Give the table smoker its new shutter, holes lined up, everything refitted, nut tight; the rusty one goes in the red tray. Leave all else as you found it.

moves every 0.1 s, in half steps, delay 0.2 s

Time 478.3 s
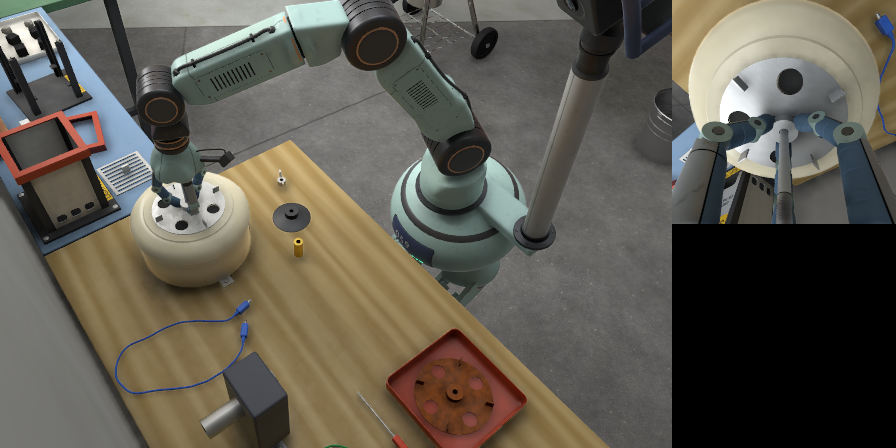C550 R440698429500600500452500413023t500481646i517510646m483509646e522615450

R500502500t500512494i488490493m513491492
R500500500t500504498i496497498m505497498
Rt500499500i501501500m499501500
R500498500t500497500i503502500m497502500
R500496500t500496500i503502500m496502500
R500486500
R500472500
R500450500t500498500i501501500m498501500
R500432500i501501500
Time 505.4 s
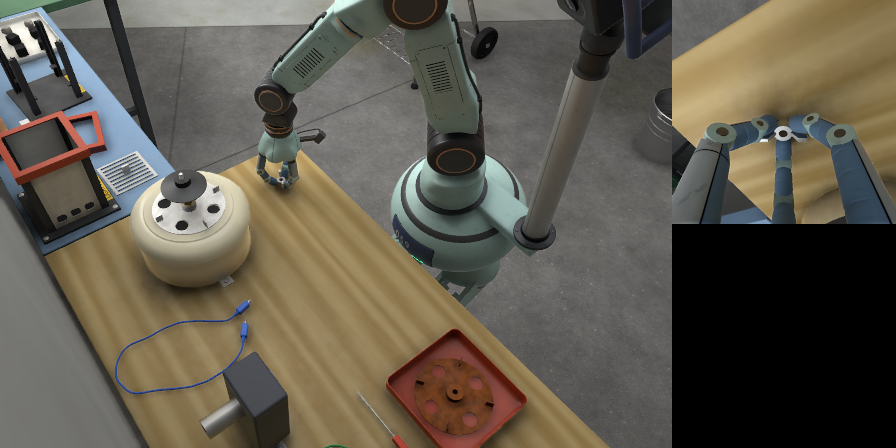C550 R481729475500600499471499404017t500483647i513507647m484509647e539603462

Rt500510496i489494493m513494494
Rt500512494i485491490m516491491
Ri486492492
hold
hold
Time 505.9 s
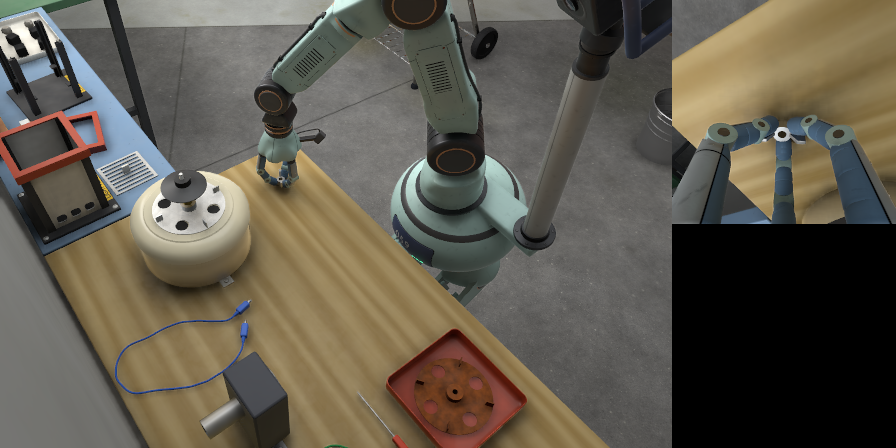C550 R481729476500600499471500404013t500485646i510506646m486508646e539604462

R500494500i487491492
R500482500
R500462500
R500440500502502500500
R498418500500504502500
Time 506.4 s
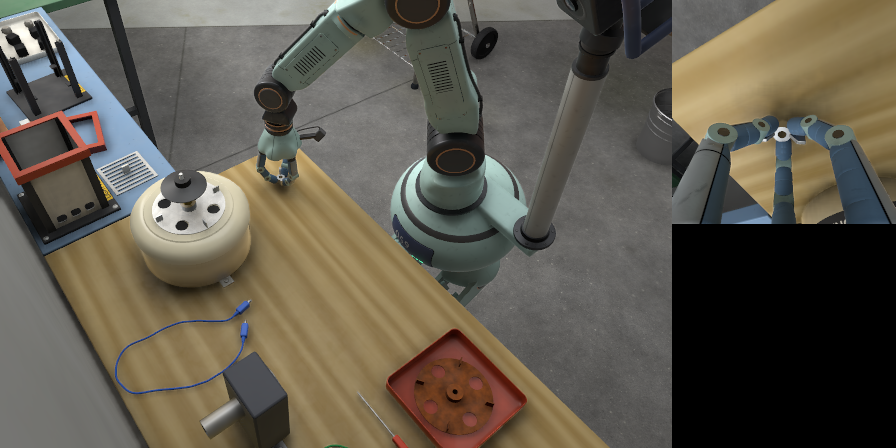C550 R481726476500600499471500404013t500485646i510506646m486508646e541603462

R498402500501506506500
R500396498500506508500
R497396496500506510500
R490396490500506512500
R484398481500506512500
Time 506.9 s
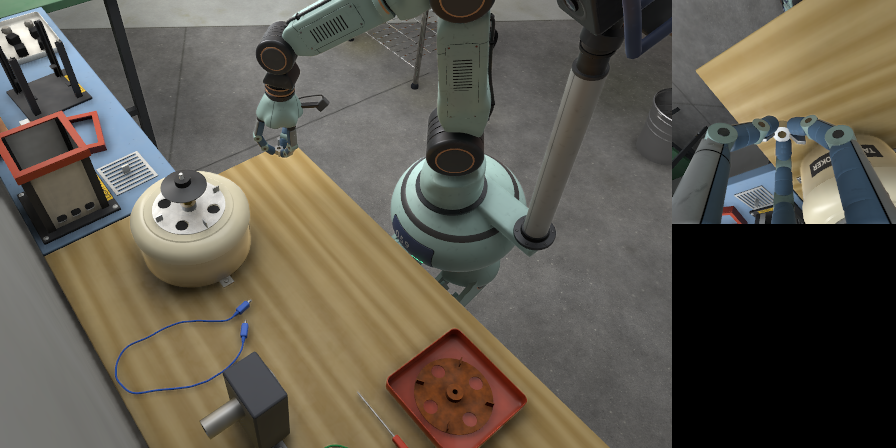C550 R481702475495600500467498406013t500485646i510506646m486508646e557599460

R476404472499506516500
R466412462496506521500i488491493
R455422450494508522500
R445436437494506520500
R437454431492506512500
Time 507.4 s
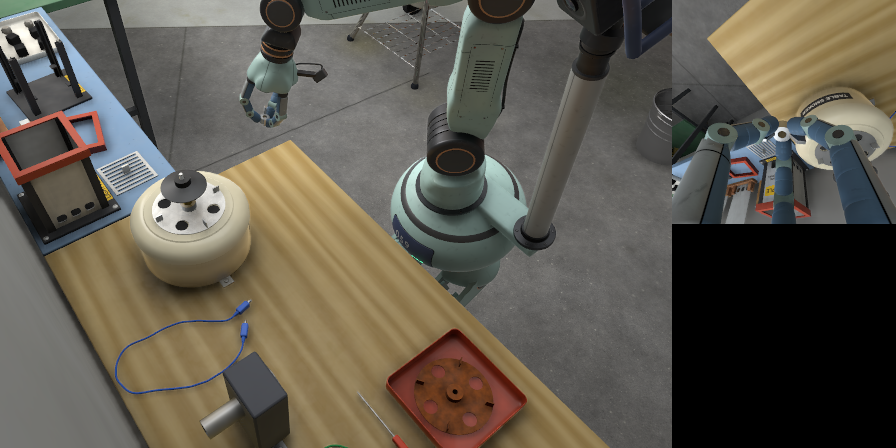C550 R474676468479598500462491408013t500485646i510506646m486508646e571597458

R432468426494506499500
R430480422496506489500
R425492419497504482500
R425498421498504480500
R425500421500506478500
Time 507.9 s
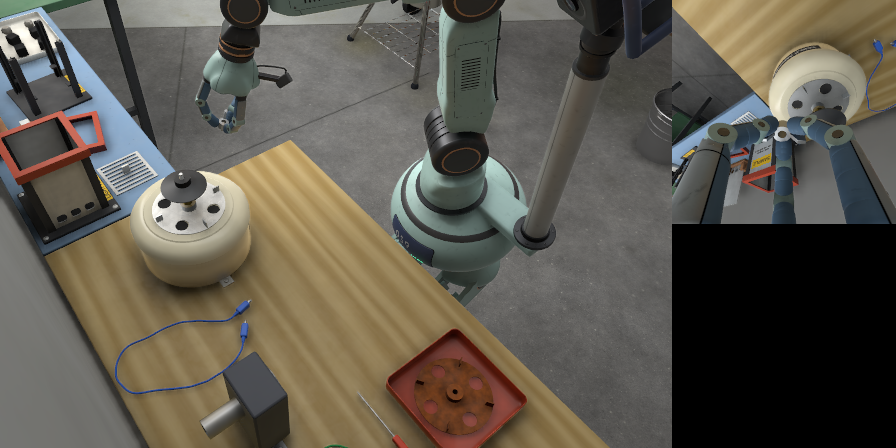C550 R457665448479598497456488411013t500485646i511506646m486508646e559598459

R435512429502506479500
R450532445504504481500
R468540463503504485500
R485536485
R498522498
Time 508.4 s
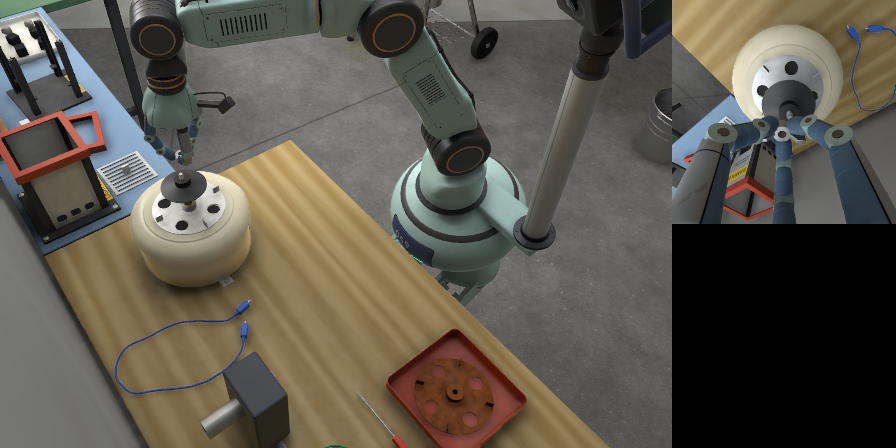C550 R441669430498600500451499413013t500485646i511506646m486508646e528611452

hold
hold
hold
R500502500
R502506498
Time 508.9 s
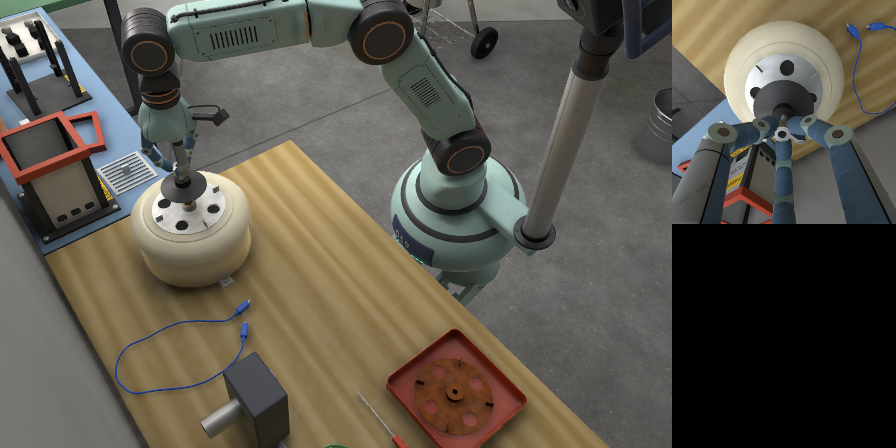C550 R440673429500600500450500413013t500485646i511506646m486508646e524613451

R502508498
R502510498
R502510500
R500510500
R500510500
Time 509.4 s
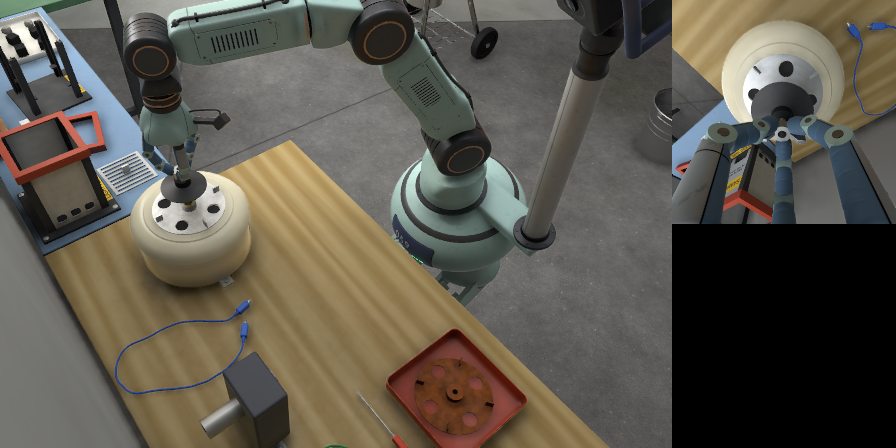C550 R440676429500600500450500413013t500485646i511506646m486508646e524613451

R500512500
R500510500i488491492m513491492
R500500500
hold
hold
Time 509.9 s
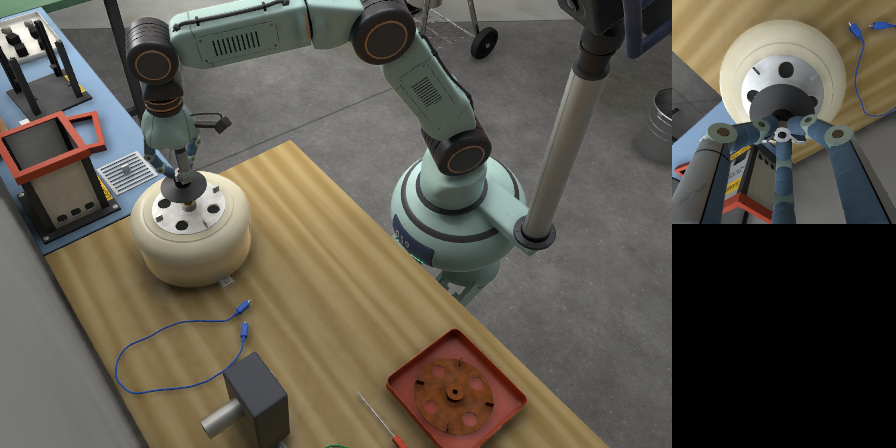C550 R440677429499600500450499413013t500485646i510506646m486508646e525613451

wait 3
R498502500500544500500
R498502500500588500500
R498500500500604500500t500512494i488492493m512490493
R498500500500600500500
R498502500500564500500t501510495i488496494m509489494
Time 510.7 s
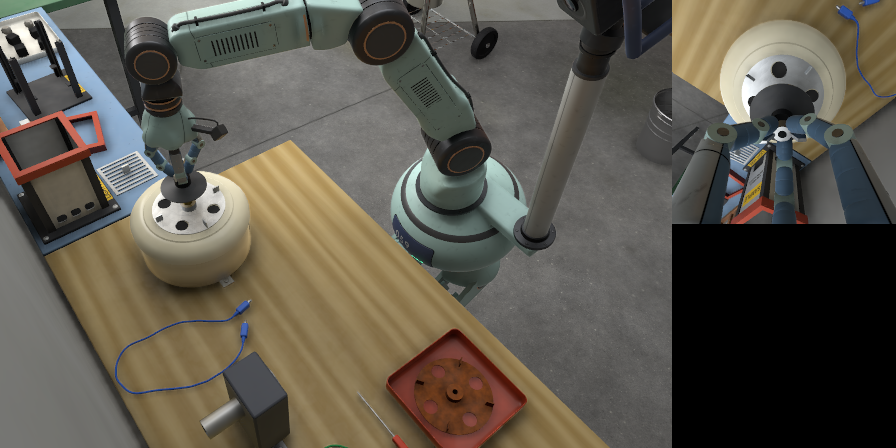C550 R440677429500600500425500433013t500485646i512504646m487509646e524613451

R498502500500524500500t501508497i490499496m506490496
Rt501509496i489499495m507490495
Rt501510495i487498494m509489494
R500500500t501508496i490497495m508492495
R500496500t500503499i497499499m503497499
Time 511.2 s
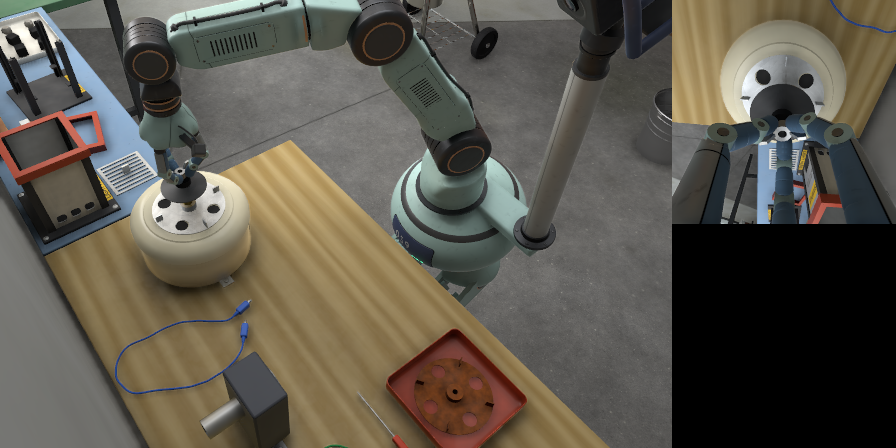C550 R440677428500600500403500476014t500484646i512504646m486508646e524614451

R500490500t500499500i501500500m499501500
R498490500t500497500i503501500m497502500
R496494501t500495499i504502499m496502499
R494498499t500483500i517511500m486508500
R491500496t500485500i519514499m488507500
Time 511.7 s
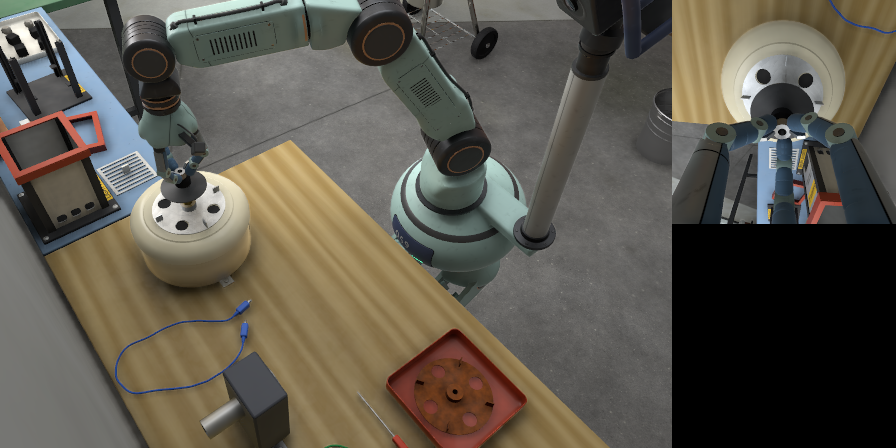C550 R440676428500600500403500475018t500482647i514505647m485509646e524614451

R489500488t500490501i515512500
R489500478t500498500i505505500m496502500
R484500472i499500501
R476502472i497499501
R466502482
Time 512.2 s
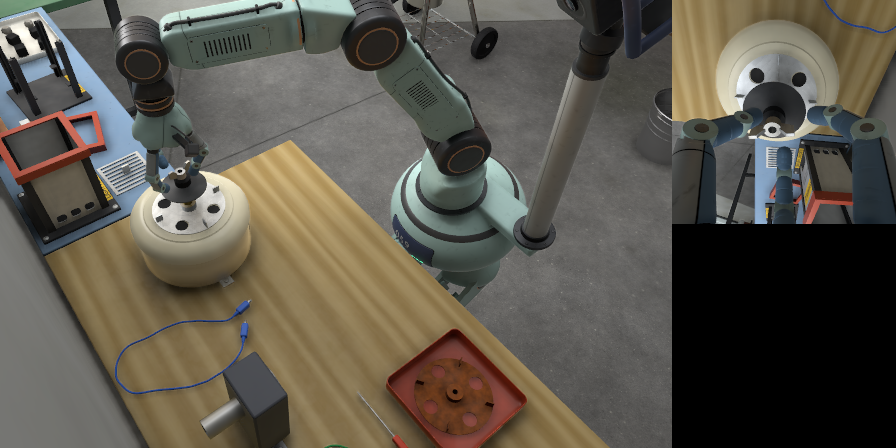C550 R438675426500600500403500475052t500467647i532518646m472517646e521616450

R456502494
R460500516
R472500532
R488500543
R505502546500500500500
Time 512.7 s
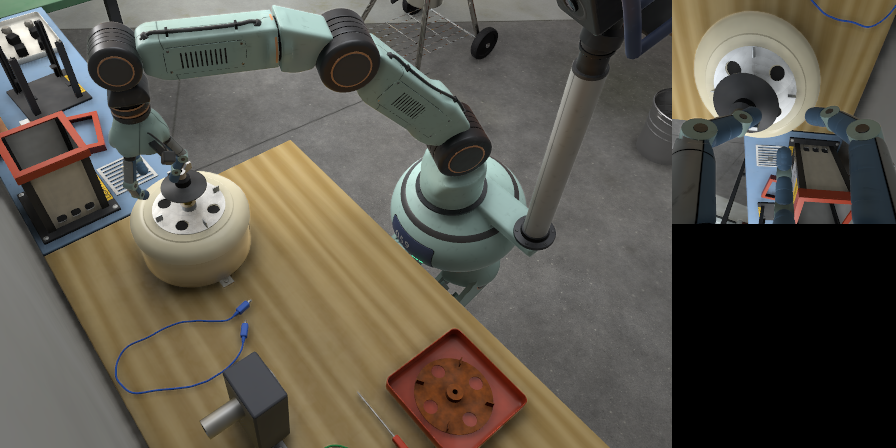C550 R429675423500600500403500475052t500465647i529517647m472517646e511625447

R526500540t500502500
R541500522
R547500499t500497501
R541500480t500495501
R525500462
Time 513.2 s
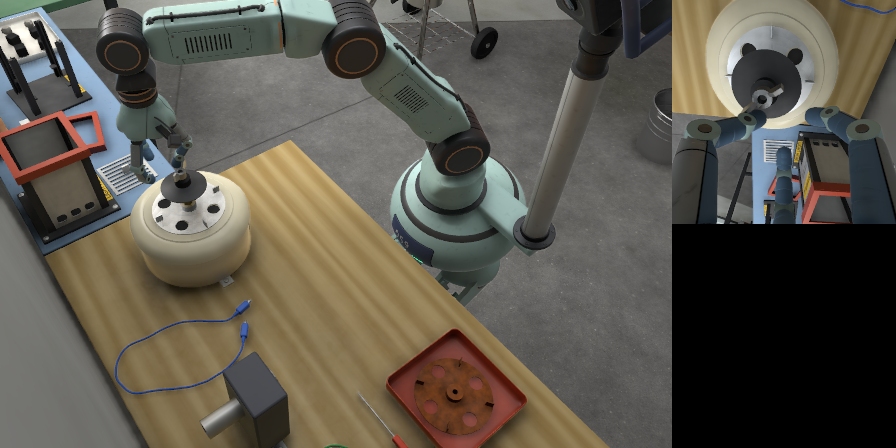C550 R431676432500600500403500476047t500471646i529517647m472517646e516619451

R505500454t500495501
R486500458
R469500469t500498500
R459502490
R457502508t500503499
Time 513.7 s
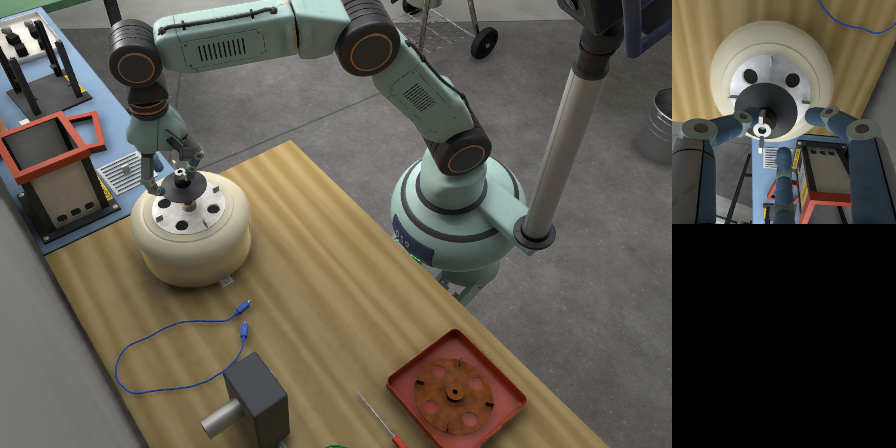C550 R435675424500600500403500475052t500464647i529517647m472517646e518618448

R467502529t500506499
R482502544t500508499
R504502552t500506499
R525500542
R539500521
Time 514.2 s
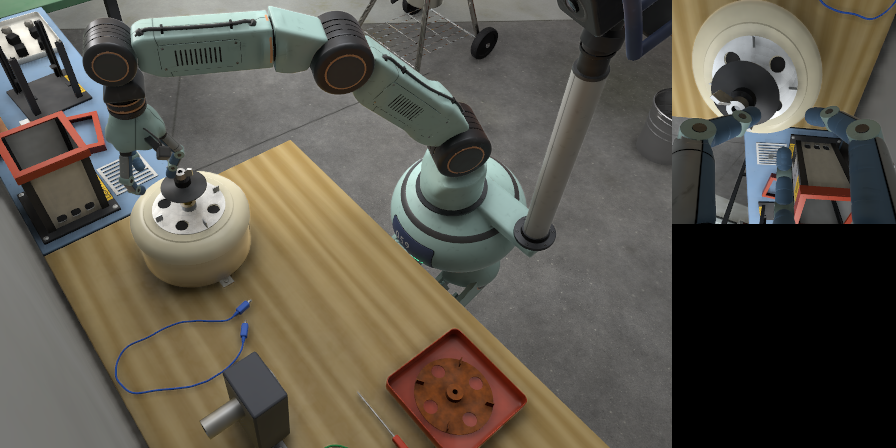C550 R427676426501600500403500476051t500465647i529517647m472517646e510626449

R545500503t500496501
R539500482
R528500464t500494502
R508500456t500494502
R487500456
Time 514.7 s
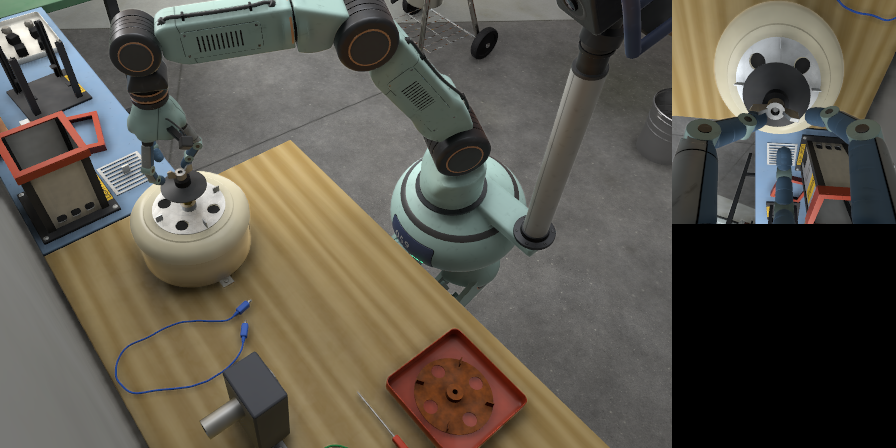C550 R435676431500600500403500476048t500471646i529517647m472517646e520616451

R469500467
R458502486
R457502508t500503499
R465502527
R482502542t500507498
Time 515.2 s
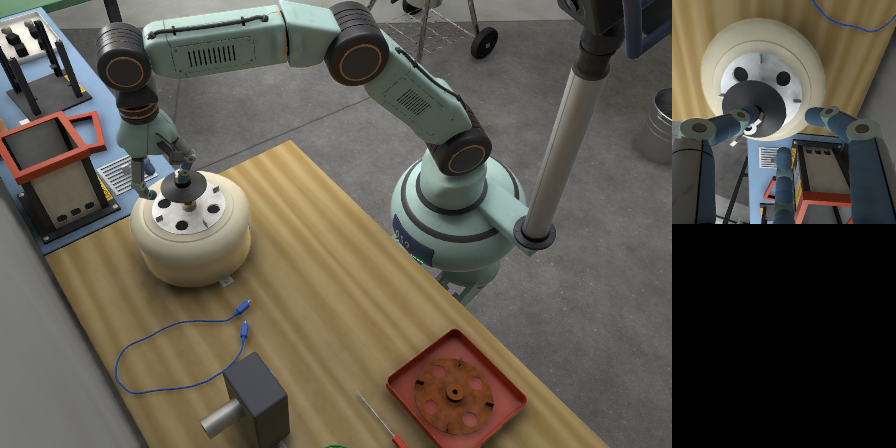C550 R431676422500600500403500475054t500461648i529517647m472517646e514622447

R500500553t500506499
R523498542t500504499
R538500525
R543500502t500497501
R542500484t500495501
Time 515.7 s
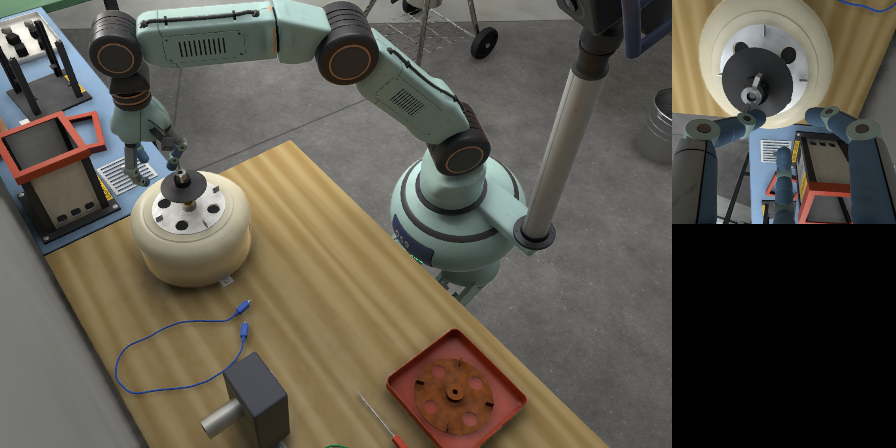C550 R429676431500600500403500476047t500471646i529517647m472517646e513622451

R528500466t500494502
R512500455t500494502
R488500458t500495501
R471502465
R460502483
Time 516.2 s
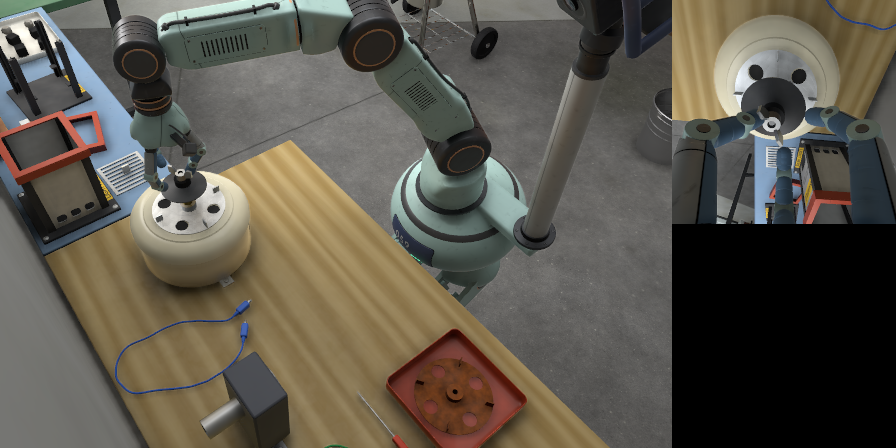C550 R437676427500600500403500475050t500468647i529517647m472517646e520617450

R456502505
R464502525t500505499
R478502541t500507499
R498502551t500506499
R519500545
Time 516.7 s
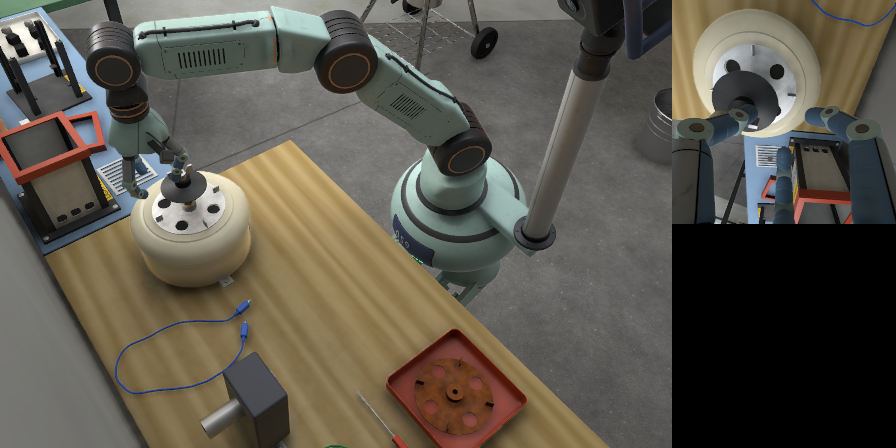C550 R428676423501600500403500476053t500462647i529517647m472517646e510625448

R538500525
R544500508
R539500490t500496501
R527500482t500495502
R514500487t500495502
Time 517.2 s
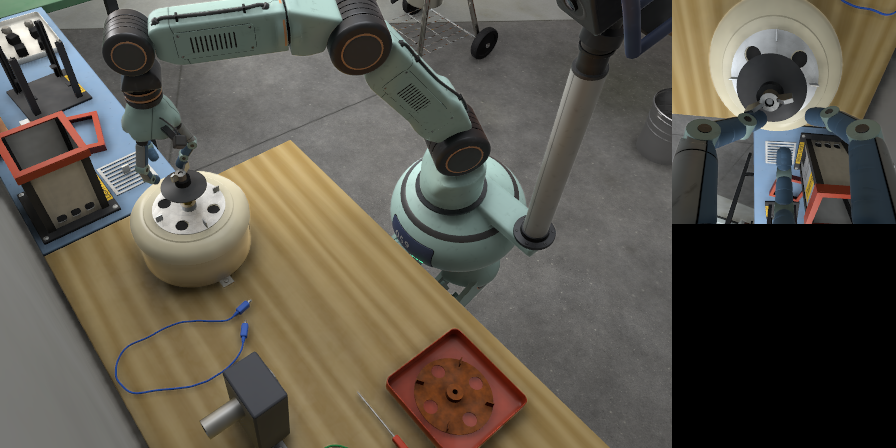C550 R433676432500600500403500476047t500471645i529517647m471517646e518618451

Rt500495501
Rt500495501
hold
R501500496
R502500487500492500500
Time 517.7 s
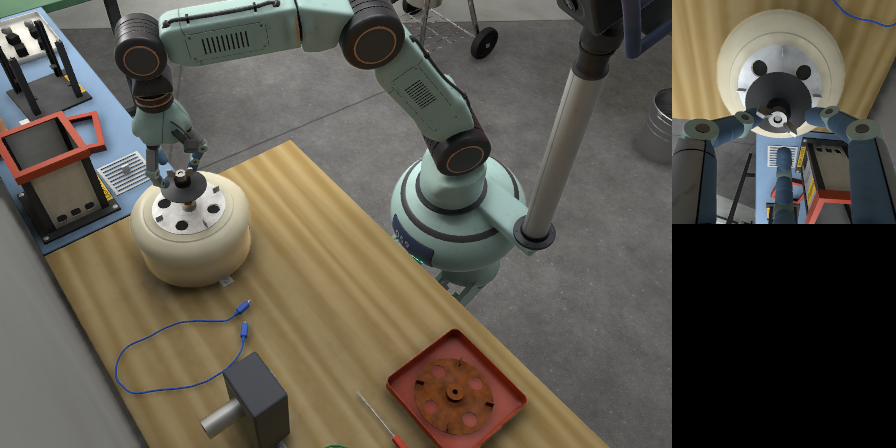C550 R437676430500600500403500475050t500467647i529517647m471517646e521616451

R502500477500486500500t500497500
R500500471500490500500
R496500470
R489500476500506500500t500499500
R485500485500514500500t500501500
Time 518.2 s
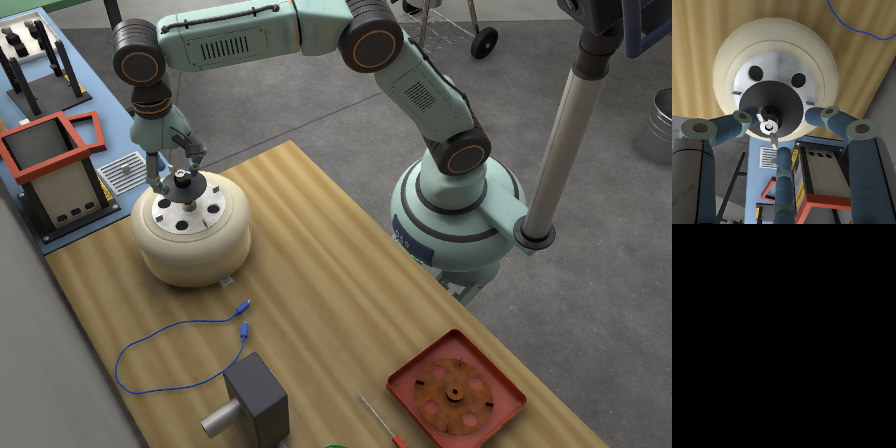C550 R437676426500600500405500469052t500464647i529517647m471517646e520616450

R482500493498526500500t500504500
R481500498498534500500t500505499
R478500504500538500500t500506499
R477500509500540500500t500507499
R480502510500540502500t500509498
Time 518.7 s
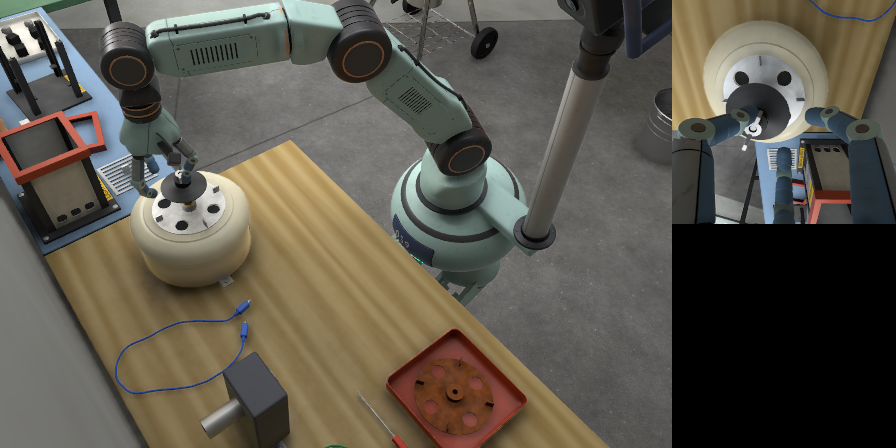C550 R433676424501600500401501489054t500461648i529517647m471517646e516620448

R480502514500540502500t500511498
R480500514500538502500t500513497
R481502516500536502500t500515497
R483502518500536502500t500518496
R483502520500534502500t500520496
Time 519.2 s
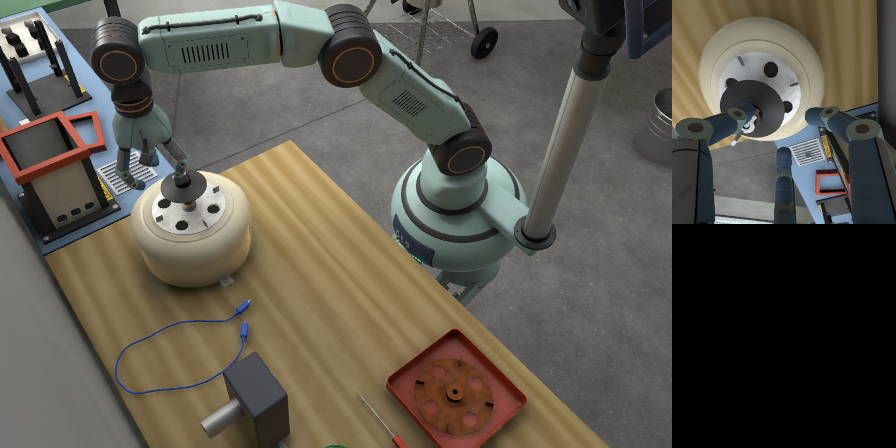C550 R430676427501600500403501524056t500458648i529517647m471517646e512623449

R483502520500534502500t500522495
R484502522500532502500t500524494
R484502522500528502500t500527493
R486502523500526502500t500529492
R486502523500526502500t500531491
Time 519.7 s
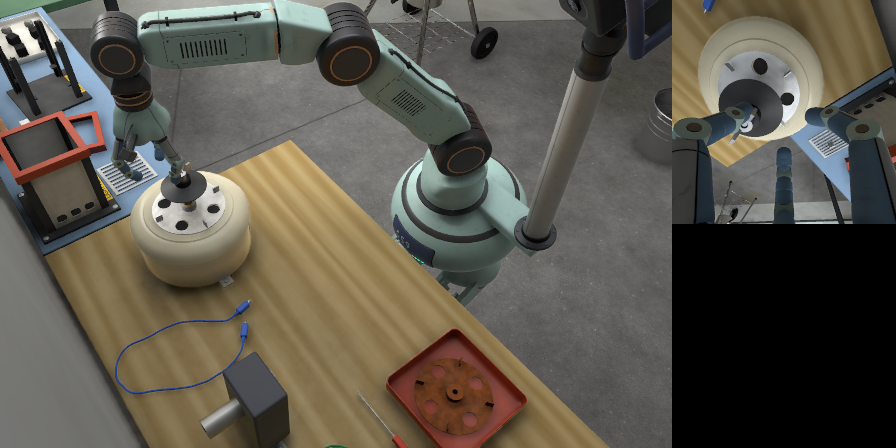C550 R429676430501600500414501551058t500456648i529517647m471517646e512623450

R485502525501524504500t500533490
R485502525503522504500t500535489
R487502525502520502500t500537488
R484502523t500539487
R484502522t500540486
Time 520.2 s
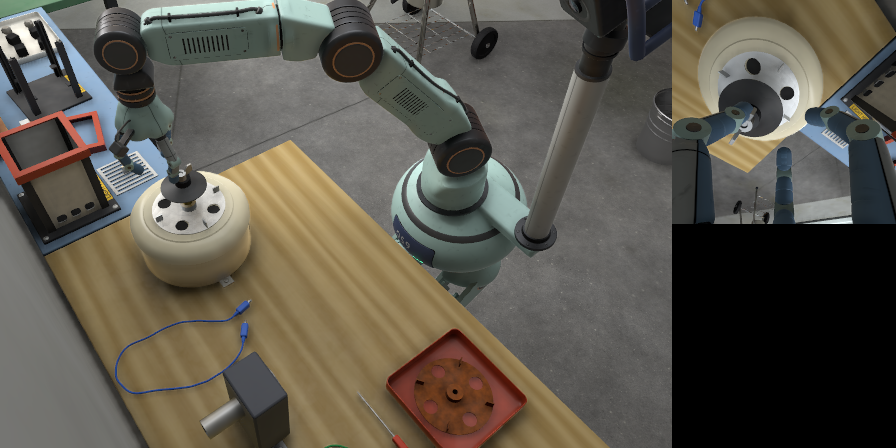C550 R430676432501600499427501568058t500456648i529517647m471517646e513622451

Rt500541485
R483502520503502504500
hold
hold
hold
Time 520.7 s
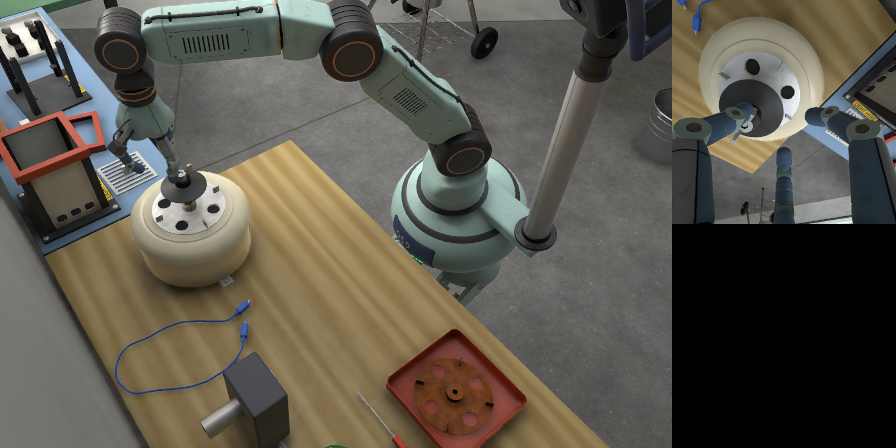C550 R430676433501600499429501570057t500457648i529517647m471517646e513622452

hold
hold
hold
hold
hold
hold
Rt500540485
hold
hold
hold
hold
hold
hold
Rt500541485
hold
Rt500541484
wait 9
R491498514
R499494506
R507488496t500539484
R511478492
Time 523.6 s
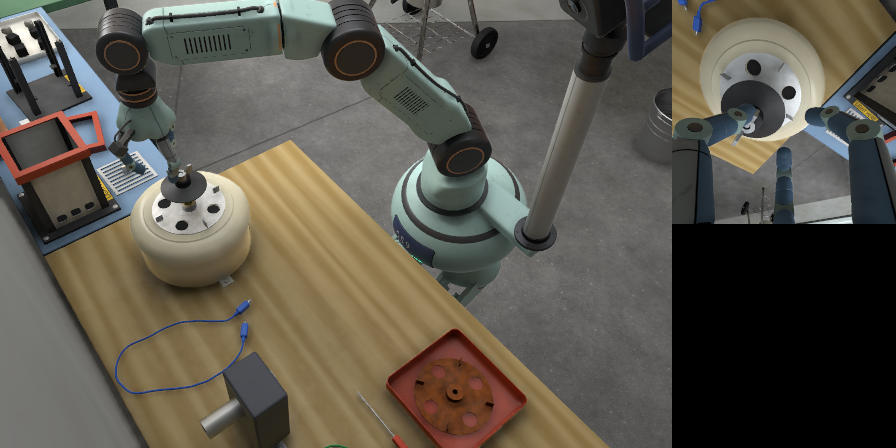C550 R431676432501600499429501570054t500461647i529517647m471517646e514621451

R506452497
R503424504
R516416509497500505500t500501500
R538422507494500513500t500477512
R565430508494500522500t500473513
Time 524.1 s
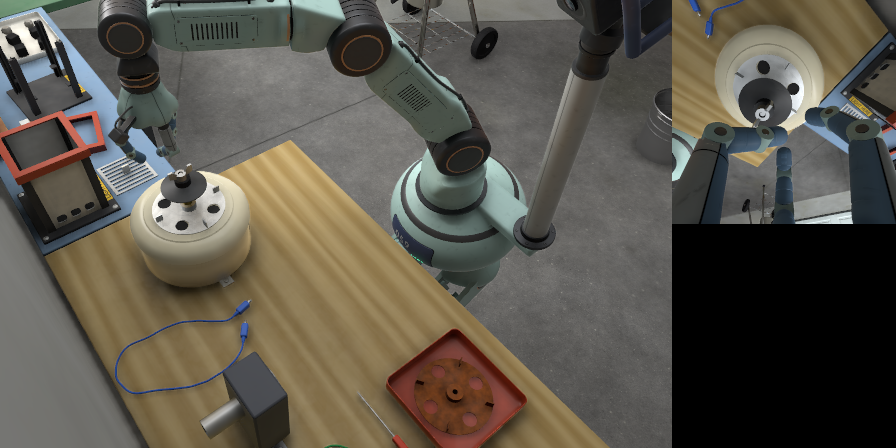C550 R433665431499600500429499571031t500496633i529517647m471517646e516619451

R580446513493500526500t500481507
R582456514491500526500t500491502
R574464512492500524500
R553474508493500518500
R533484504496500511500
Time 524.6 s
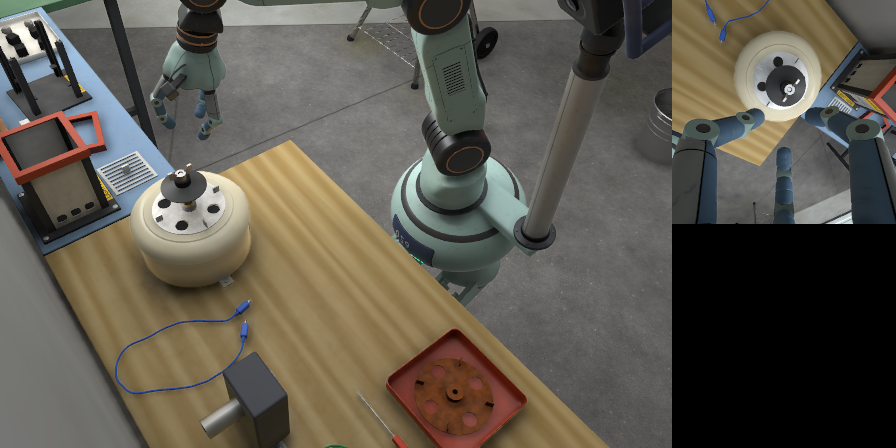C550 R451650433478597493430489571050t500468646i529517647m471517646e545602456

R513494502
hold
hold
hold
hold
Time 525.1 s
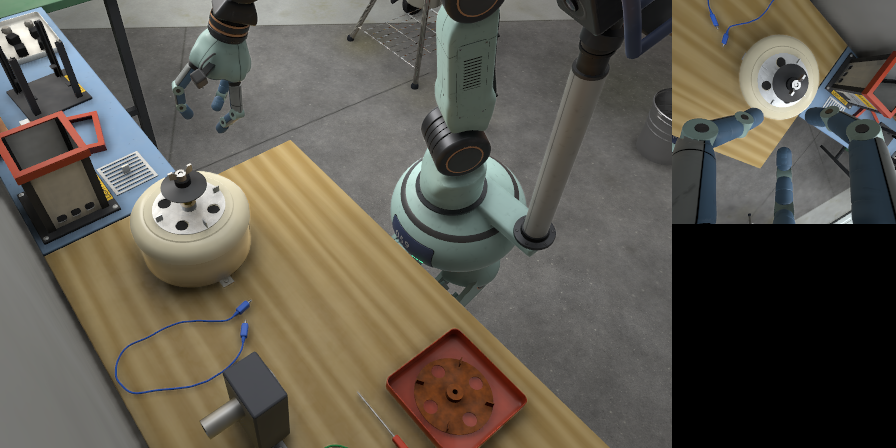C550 R457647434471595491431486571050t500467646i529517647m471517646e559598459

hold
hold
hold
hold
hold
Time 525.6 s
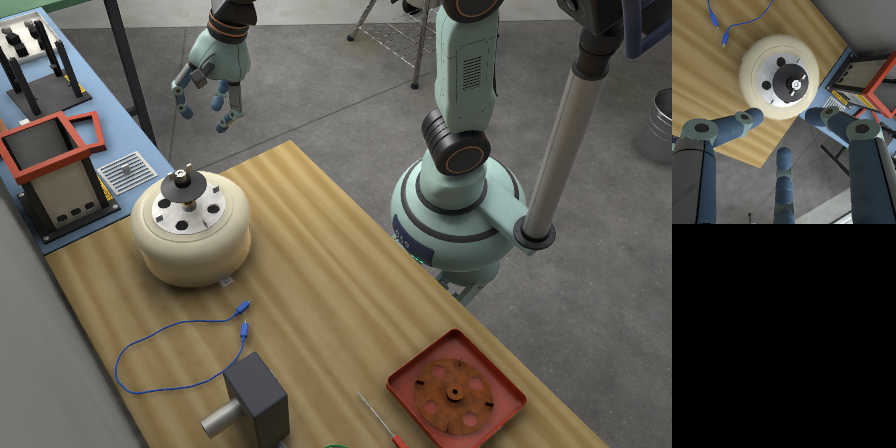C550 R457647434471595491431486571050t500467646i529517647m471517646e559598459

hold
hold
hold
hold
hold
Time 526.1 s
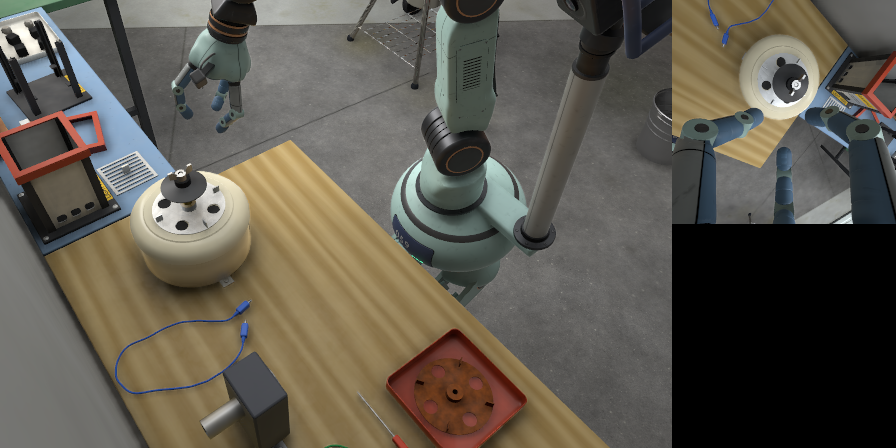C550 R457647434471595491431486571050t500467646i529517647m471517646e559598459

done
